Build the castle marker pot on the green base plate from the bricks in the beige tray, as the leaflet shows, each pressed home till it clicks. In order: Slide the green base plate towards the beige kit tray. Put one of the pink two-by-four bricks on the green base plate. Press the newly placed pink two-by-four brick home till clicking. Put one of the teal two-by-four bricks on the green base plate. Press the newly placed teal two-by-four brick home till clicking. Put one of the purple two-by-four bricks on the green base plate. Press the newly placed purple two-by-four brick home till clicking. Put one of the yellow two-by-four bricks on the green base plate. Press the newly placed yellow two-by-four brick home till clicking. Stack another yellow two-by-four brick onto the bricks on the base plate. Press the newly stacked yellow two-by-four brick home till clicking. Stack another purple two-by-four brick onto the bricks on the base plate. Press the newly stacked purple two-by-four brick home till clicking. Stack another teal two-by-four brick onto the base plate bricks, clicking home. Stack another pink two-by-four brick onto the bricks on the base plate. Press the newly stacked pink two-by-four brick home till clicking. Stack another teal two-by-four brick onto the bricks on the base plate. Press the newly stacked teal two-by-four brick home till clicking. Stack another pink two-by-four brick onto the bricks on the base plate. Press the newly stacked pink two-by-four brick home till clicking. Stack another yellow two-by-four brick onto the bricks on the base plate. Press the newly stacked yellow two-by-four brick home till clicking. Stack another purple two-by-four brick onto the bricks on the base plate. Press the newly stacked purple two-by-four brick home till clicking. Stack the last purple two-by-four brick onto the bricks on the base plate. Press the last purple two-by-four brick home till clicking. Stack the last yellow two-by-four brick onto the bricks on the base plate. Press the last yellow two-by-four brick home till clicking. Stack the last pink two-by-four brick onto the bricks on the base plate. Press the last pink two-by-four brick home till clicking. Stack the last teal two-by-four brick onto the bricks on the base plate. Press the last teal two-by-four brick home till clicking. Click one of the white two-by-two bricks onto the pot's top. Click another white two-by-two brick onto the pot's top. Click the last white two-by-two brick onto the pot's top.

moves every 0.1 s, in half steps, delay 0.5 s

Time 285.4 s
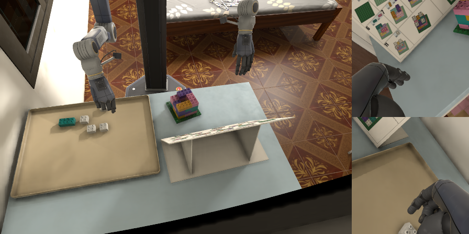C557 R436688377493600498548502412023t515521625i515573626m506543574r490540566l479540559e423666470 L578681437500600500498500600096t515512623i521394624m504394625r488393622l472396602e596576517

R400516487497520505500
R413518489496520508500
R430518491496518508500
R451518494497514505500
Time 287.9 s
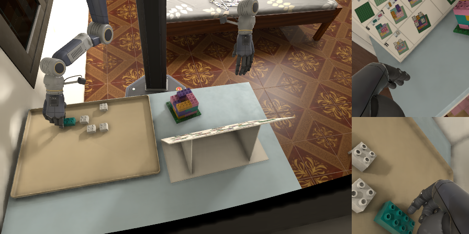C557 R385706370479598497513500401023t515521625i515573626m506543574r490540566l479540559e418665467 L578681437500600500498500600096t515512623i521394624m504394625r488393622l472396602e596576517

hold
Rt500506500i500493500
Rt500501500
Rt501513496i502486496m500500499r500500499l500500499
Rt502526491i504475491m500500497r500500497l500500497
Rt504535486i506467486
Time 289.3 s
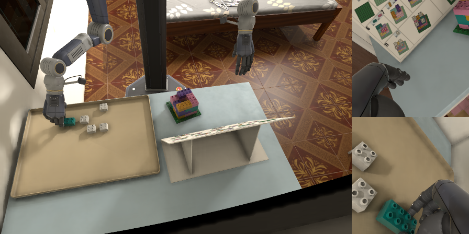C557 R385706370479598497513500401013t515527624i515567625m507543570r490540562l479540555e418665468 L578681437500600500498500600096t515512623i521394624m504394625r488393622l472396602e596576517

R589480519502462499500
R589484519500462500500
R590486521500464500500m500501498r499501499l500500499
R590486521500464497500
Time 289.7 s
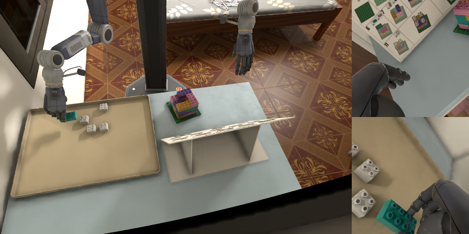C557 R391697371480598494527500404013t515527624i515567625m507543566r491540559l479541553e417665467 L578681437500600500498500600096t515512623i521394624m504394625r488393622l472396602e596576517

R589488519500464497500
R589488519500462500500m500501500r500502499
R589486519500462500500
R589486519502464499500
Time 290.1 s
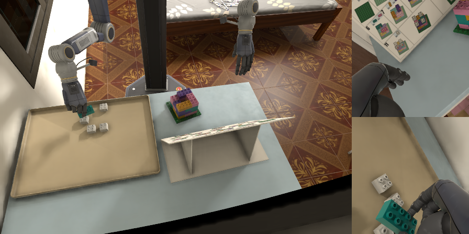C557 R411692374482598489553500415013t515527624i515567625m507543564r491541557l478542552e419666471 L578681437500600501498499600096t515512623i521394624m504394625r488393622l472396602e596576517

R590488521502464499500
R589488519499464498500
R589486519499464498500
R589486519502462499500
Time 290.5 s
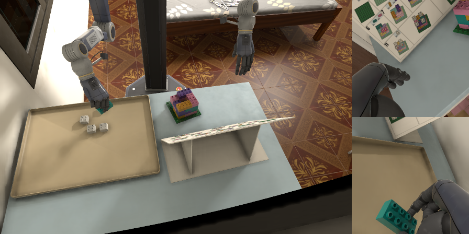C557 R432690378486598484574500433014t515527624i515567625m507545563r490542556l478542551e420667472 L578681437500600500498500600096t515512623i521394624m504394625r488393622l472396602e596576517

R589488519502462499500
R588486518499464498500
R589486519500464500500
R589486519500464500500
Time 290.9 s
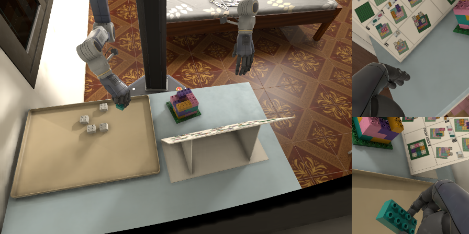C557 R452687381490598481590500456014t515527624i515567625m507545563r490543556l478542551e422666470 L578681437500600500498500600096t515512623i521394624m504394625r488393622l472396602e596576517

R589486519500464497500e530482464
R586488519500462497500
R586488519500462500500
R579492517500464500500
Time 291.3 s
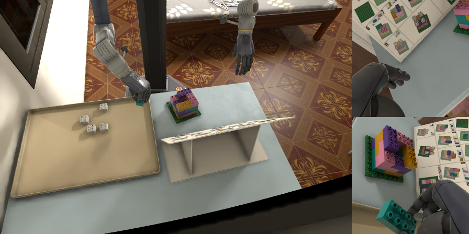C557 R472684385496598479599500483014t515527624i515567625m507545563r490543556l478542551e424664463 L578681437500600501498499600096t515512623i521394624m504394625r488393622l472396602e596576517

R567494514500464497500
R549498511500468497500
R533504509499476498500
R518508506499484498500
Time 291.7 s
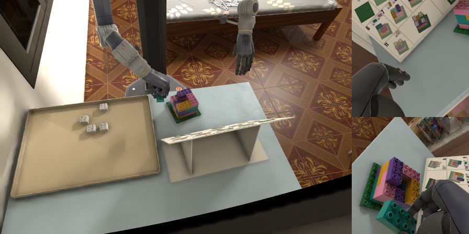C557 R493682388502598480599500512014t515527624i515567625m507545563r490543556l478542551e430660455 L578681437500600500498500600096t515512623i521394624m504394625r488393622l472396602e596576517

R505508503
R500506503
R497504503
R498504501
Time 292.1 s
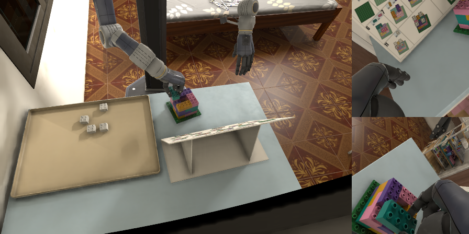C557 R506681391507598481593500536014t515527624i515567625m507545563r490543556l478542551e436654447 L578681437500600501498499600096t515512623i521394624m504394625r488393622l472396602e596576517

R498502501
hold
hold
R498506501503500500500
